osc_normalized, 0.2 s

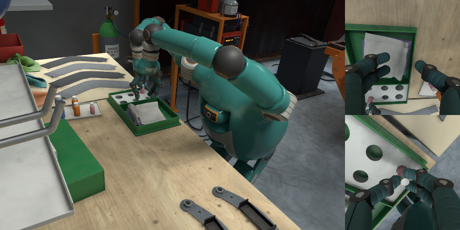R 290 -354 70, -12 -1 -99, -84 -53 11, 4, tips 0 -11 144, 12 9 146, -12 11 146. L 427 -126 154, 8 -7 -99, 99 -12 9, 39, tips 0 29 145, 12 -28 146, -12 -28 146. Base. Camera 978 697 654, -56 -66 -51, -79 61 7

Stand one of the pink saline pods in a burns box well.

[-0.001, 0.000, -0.029, 0.000, 0.000, 0.000, 1.00, 0.000, 0.000, 0.000, 0.000, 0.000, 0.000, 0.000, 0.000, 0.000, 0.000, 0.000, 0.000, 0.000, 0.000, 0.000, 0.38, 0.000, 0.000, 0.000, 0.000, 0.000, 0.000, 0.000, 0.000, 0.000, 0.000, 0.000, 0.000]
